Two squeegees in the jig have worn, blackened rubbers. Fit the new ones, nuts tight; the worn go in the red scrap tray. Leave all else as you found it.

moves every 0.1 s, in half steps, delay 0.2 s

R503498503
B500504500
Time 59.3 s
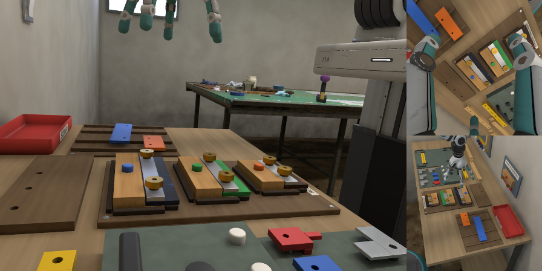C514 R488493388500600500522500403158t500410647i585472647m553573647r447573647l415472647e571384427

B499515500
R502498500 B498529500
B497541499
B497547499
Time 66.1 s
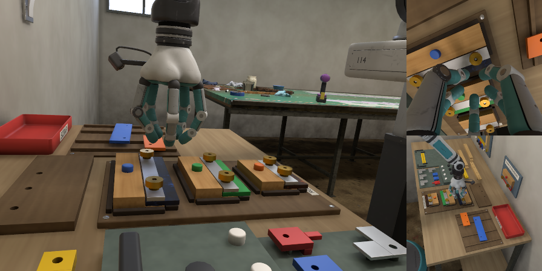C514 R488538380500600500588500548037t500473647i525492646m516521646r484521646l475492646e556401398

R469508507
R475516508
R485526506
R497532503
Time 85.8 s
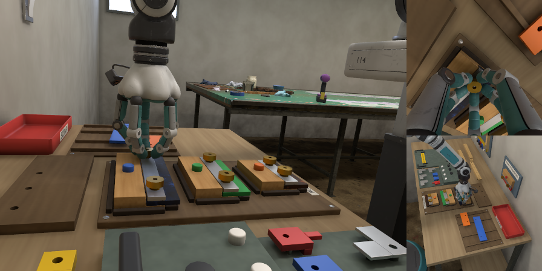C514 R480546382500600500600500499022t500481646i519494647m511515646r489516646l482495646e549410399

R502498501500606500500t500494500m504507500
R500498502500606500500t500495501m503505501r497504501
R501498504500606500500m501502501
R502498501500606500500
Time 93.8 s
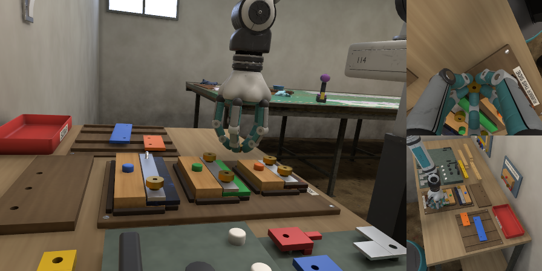C514 R524546401500600499524499403019t500483646i516494646m510514646r489514646l484494646e566390408

R502520501t499506497i492504496m496493496r506492495l508502496
R500510502t500502499i497501499m499498499r502497499l503501499
Rt500499500i501500500m500501500r500501500l499500500
hold
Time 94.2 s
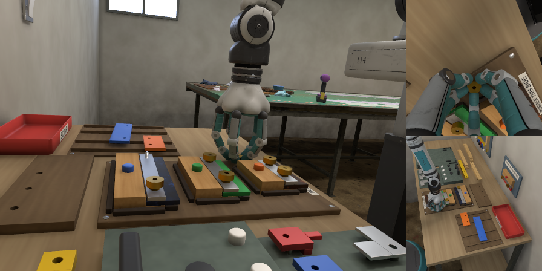C514 R524551401500600500524499403020t500483646i517494646m510514646r489514646l483494646e562394407

Rt500499500m500501500r499500500
Rt500499500i501500500m501501500r499500500l499499500
Rt500497500i503499500m502502500r498502500l497499500
Rt500493500i508498500m504506500r496506500l493497500
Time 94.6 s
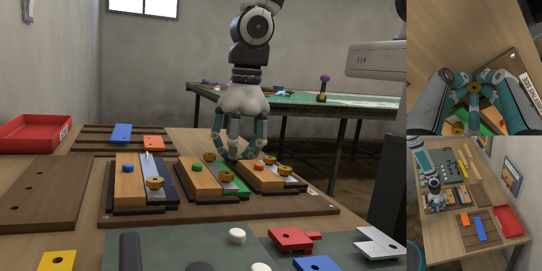C514 R524551401500600500524500403023t500481646i518494646m511516646r488516647l482494646e562394407

Rt500492500i508497500m505507500r496507500l492498500
Ri506498500
hold
hold
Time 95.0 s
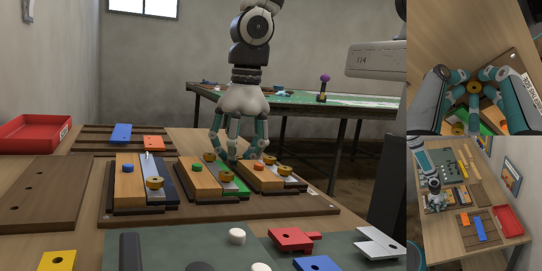C514 R524551401500600500524500403038t500473646i525491646m516522646r484522646l475491646e561394407

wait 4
R500500502
hold
hold
hold
R502488501
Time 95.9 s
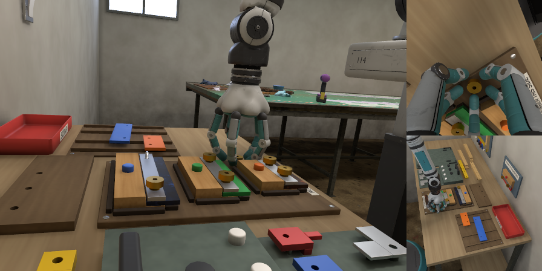C514 R524552401500600500524500403041t500472646i526491646m517523646r483523647l473491646e561395407

R502474501
R502464501
R500458500500502500500t500501500i499501500m499499500r501499500l501500500
R500458498500516500500i498501499m498497499r502497499l502501499
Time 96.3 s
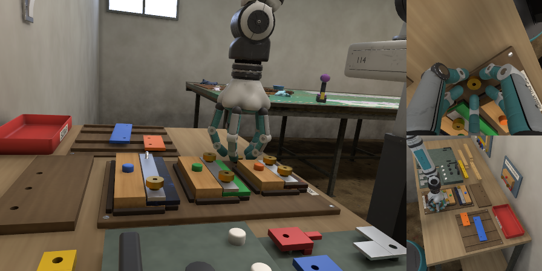C514 R524547401500600500524500403041t500472646i526491646m517523646r483523647l473491646e565391408

R497460495500536500500t500505498i492503497m495493497r506492497l508503497
R487472480500562500500t500499500i499500500m500499500r501499500l500501500
R478484468500584500500t500504499i494502498m497495498r503495498l505502498
R472494461500594500500t500498502i503499502m502503502r497504502l497499502
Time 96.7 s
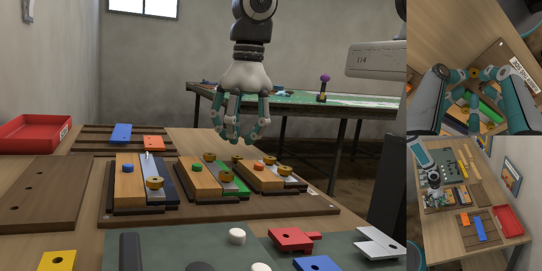C514 R523540399500600500505500400032t500475645i523493645m514519645r486519645l477493645e570388408

R472496459500596500500t500499501r498503501
R474498459500598500500i504499502
R474498461498598500500
R472500461498596500500
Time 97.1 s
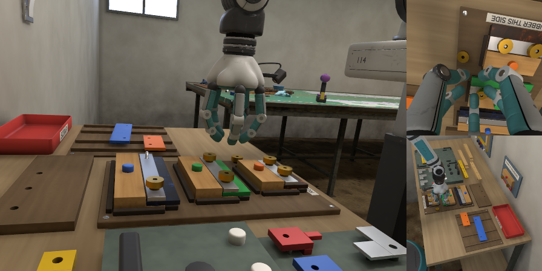C514 R517539390500600500440500420036t500474646i524492646m515521646r485521646l476492646e569389404

R472500461500596500500
R474500459500598500500
R474498459498598500500
R474498461498596500500
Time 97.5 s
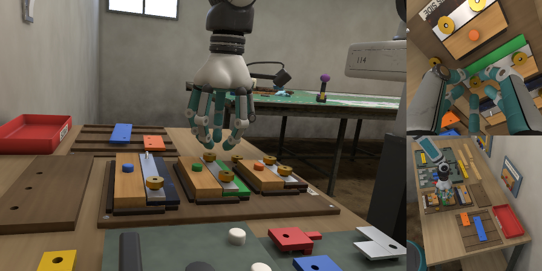C514 R510539380500600501401500489037t500473646i525492647m515521647r484521646l475492646e565393398

R473498463500596500500
R472500461500596500500
R472500459499596502500
R474498461499598502500
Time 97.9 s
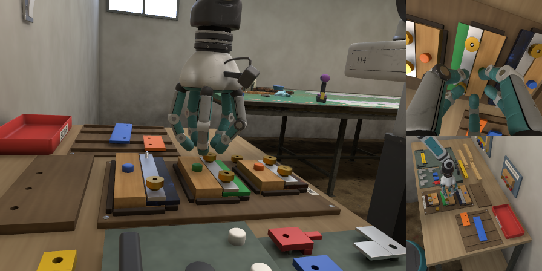C514 R504539371501600500418500557037t500473646i525492647m515521647r484521646l475492646e563396394

R474498461500598500500
R472500461500596500500
R472498459498596500500
R474498461499598502500
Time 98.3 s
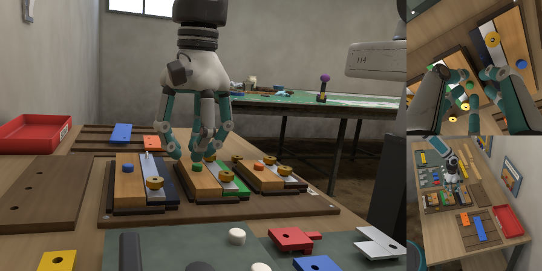C514 R497539362500600501477500597037t500473646i525492647m515521647r484521646l475492646e560401390

R474498461500600502500
R472500459500600500500
R472500461498596500500
R476498469498582500500
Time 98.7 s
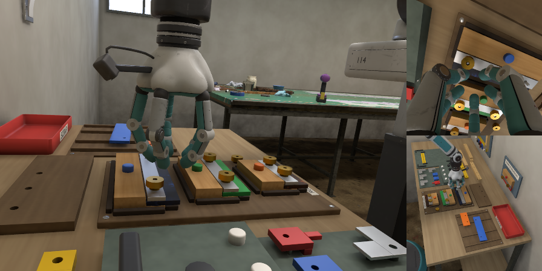C514 R491539353500600501548499588037t500473646i525492647m515521647r484521646l475492646e557406385

R490496482500546500500
hold
R502498501
hold
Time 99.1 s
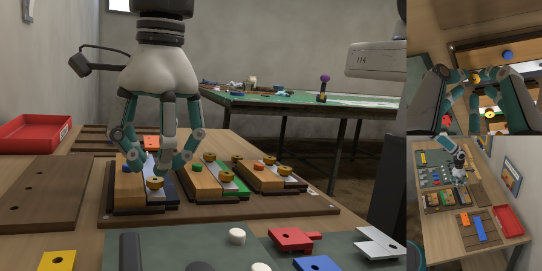C514 R488539348500600500577499563037t500473646i525492647m515521647r484521646l475492646e556409383

R501502504
R501514504
R503526503
R502530501
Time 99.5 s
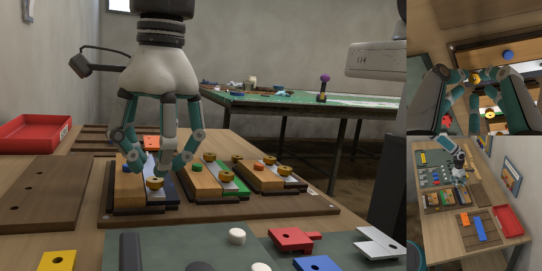C514 R488541348500600500577500564037t500473646i525492647m515521647r484521646l475492646e555410383

R500524502
hold
R503500503
Ri499500500m499499500l501500500
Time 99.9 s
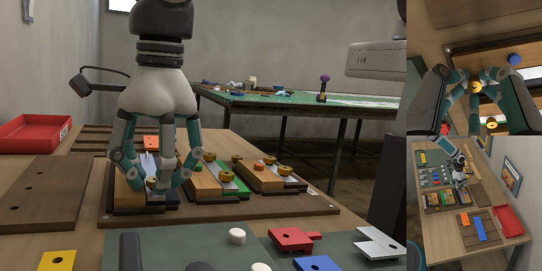C514 R488546348500600500577500564037t500473646i525492647m515521647r484521646l475492646e553413382

Rt500504500i496501500m497496500r502497500l504501500
R500498502t500507500i493502500m495494500r504494500l507502500
Rt500510500i495502500m497495500r506492500l509503500
Rt500505500i495502500m497495500r503496500l505501500
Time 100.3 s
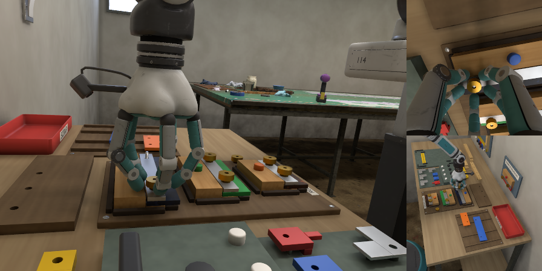C514 R488546348500600500577500564031t500477647i522493647m513519647r486519647l478493647e553413382

Rt500505500i495502500m497496500r503496500l505501500
Rt500502499i495501498m497496498r502497498l505501498
Rt500505497i492503495m495493495r505492495l509503495
Rt500508495i488504492m492490492r508489492l513505492
R500498502500470500500r507490493
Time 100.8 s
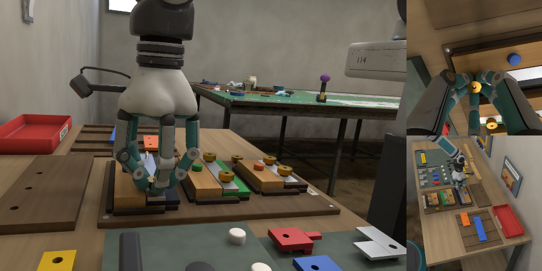C514 R488546348500600500577500564021t500482647i518494647m511515648r489515647l482494648e553413382

R500496502500426500500i489503494m493491494r507491494l512504493
R502496501500400500500
R502496501498394500500i489503494m493490494r508491494l513504493
R500496502498394500500t500509495i486504492m492488492r510489492l515505491
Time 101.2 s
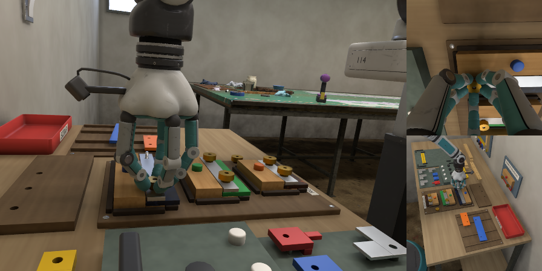C514 R488546348500600500558499581019t500483646i517495646m510514646r489514646l483495646e553413382

R501496504500394500500t500511494i484504491m491487491r511487491l517505490
R500496502500392500500
R500496502500392500500
R500496502500394500500
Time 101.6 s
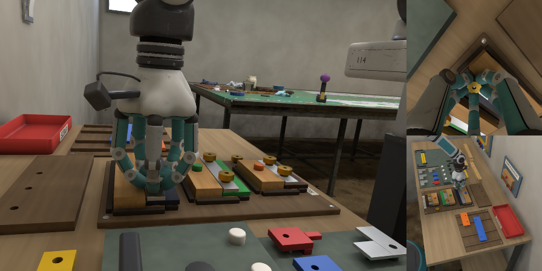C514 R488546348500600500474500596018t500483646i517495646m510514646r489514646l483495646e553413382

R502496501500394500500
R502498501500392500500
R503498503500392500500
R501496504500394500500
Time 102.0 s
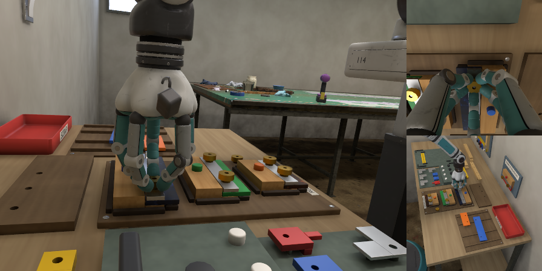C514 R488546348500600500418500557018t500483646i517495646m510514646r489514646l483495646e553413382

R500496502500394500500
R500496502500392500500
R502496501500392500500
R502496501500394500500
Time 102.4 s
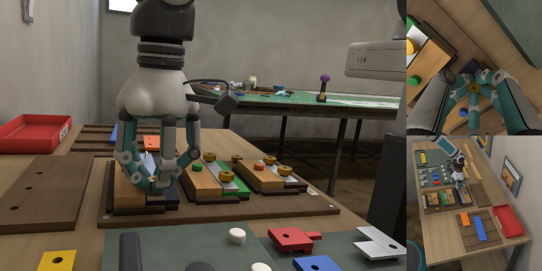C514 R488546348500600500404500471018t500483646i517495646m510514646r489514646l483495646e553412382

R500496502500394500500
R500498502500392500500
R500498502500392500500
R503496503500394500500
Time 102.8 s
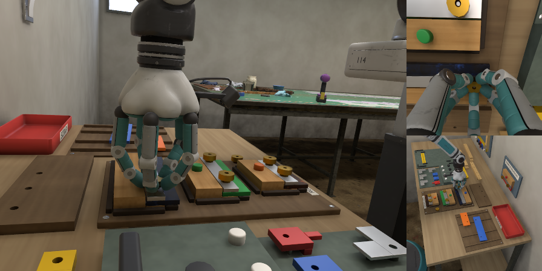C514 R488546348500600500445500416018t500483646i517495646m510514646r489514646l483495646e553412382

R503496503500394500500
R500496502500394500500r511488491
R500496502500392500500
R500498502500392500500
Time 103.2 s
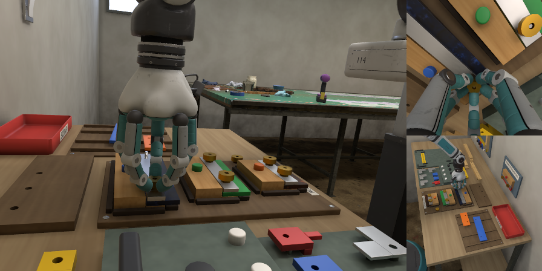C514 R488546348500600500531500405018t500483646i517495646m510514646r489514646l483495646e553412382

R502498501500394500500
R502496501500394500500
R502496501500392500500
R500498502500392500500
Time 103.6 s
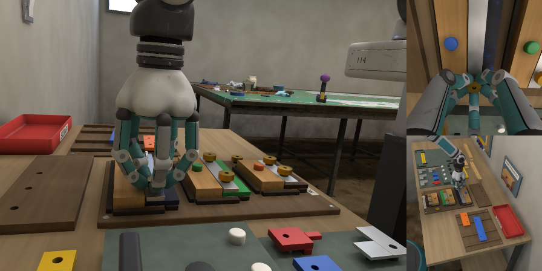C514 R488546348500600500590500456018t500483646i517494646m510513646r489514646l483495646e553413382

R500498502500410500500
R503496503500450500500
Rt500510494i486503492m491489492r510490492l516503491
Rt500507496i489502494m493492495r508493494l512502493
